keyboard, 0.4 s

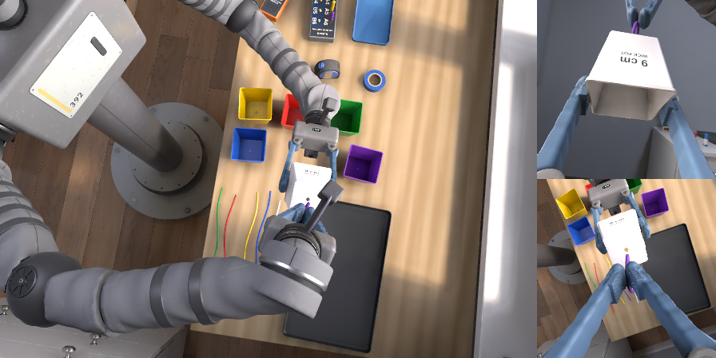R 58 737 56, 14 92 36, 93 0 -36, 2. L 77 875 123, -17 -46 -87, -98 0 18, 83. Camera 1211, 0 99 16, 100 0 0

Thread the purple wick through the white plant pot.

R> z3 L> x9
